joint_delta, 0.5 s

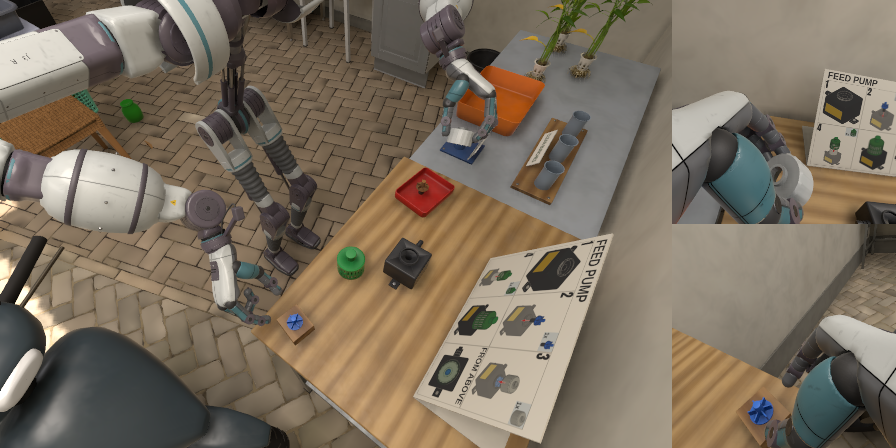R joints 26 102 -46 136 7 -57 172, 515 -491 949, 60 29 -74, 31 -94 -11, 28, tips 22 25 153, 22 91 155, 9 54 92. L joints 110 60 -96 127 42 -49 116, 676 92 1104, 17 -64 -75, -97 -26 0, 50, tips 19 -21 153, 29 -92 154, 5 -91 154. Torso joints 499. Base. Camera 820 -619 1674, -35 44 -82, 81 58 -3

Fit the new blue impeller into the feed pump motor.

R499443532466523484442492t500505500i501494500m500500500 L500500500499500500500485t505463490i500523494m501512497 B500500500
